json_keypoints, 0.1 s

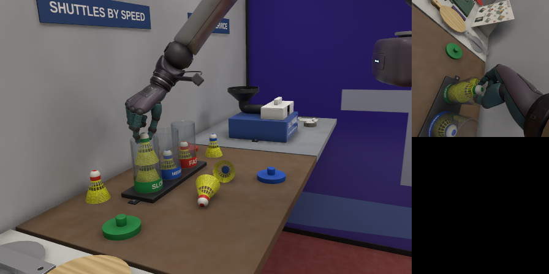R 691 66 958, 22 -6 -97, 32 95 1, 12, tips 15 28 125, 15 65 126, 6 43 68, -10 41 61, -21 40 56. Base. Camera 229 798 1172, 35 -90 -25, -93 -36 -4
{"arm": {"points": [664.9, 73.9, 1075.3, 686.2, 51.1, 958.3, 696.3, 81.3, 958.6], "thumb": [14.7, 27.6, 124.7], "index": [15.1, 65.4, 126.0], "middle": [6.4, 43.4, 68.3], "ring": [-9.7, 40.8, 61.0], "little": [-21.3, 40.0, 55.6]}, "base": [0.0, 0.0, 0.000]}

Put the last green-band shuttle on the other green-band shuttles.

{"arm": {"points": [662.8, 73.9, 1069.1, 685.1, 49.2, 952.5, 696.3, 82.5, 952.8], "thumb": [14.7, 24.6, 124.8], "index": [15.1, 68.4, 126.0], "middle": [6.3, 43.4, 69.8], "ring": [-9.7, 40.8, 62.4], "little": [-20.9, 40.0, 55.5]}, "base": [-0.2, 0.2, 0.001]}
